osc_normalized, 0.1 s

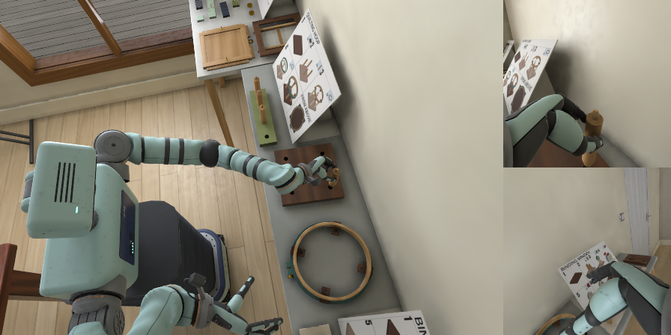R 469 -249 1175, 78 39 -49, 43 -90 -3, 81, tips 13 -10 103, 18 89 104, 3 90 105. L 748 96 954, 70 -32 -64, -41 -91 0, 12, tips 13 -21 104, 13 -53 105, 5 -38 52. Base. Camera 513 -273 1874, -3 44 -90, 98 -15 -10

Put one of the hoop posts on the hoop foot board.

[0.000, 0.000, 0.000, 0.000, 0.000, 0.000, -1.00, 0.000, 0.000, 0.000, 0.000, 0.000, 0.000, 0.000, 0.000, 0.000, -0.005, -0.002, -0.012, 0.000, 0.000, 0.000, 1.00, 0.000, 0.000, 0.000, 0.000, 0.000, 0.000, 0.000, 0.000, 0.000, 0.000, 0.000, 0.000]
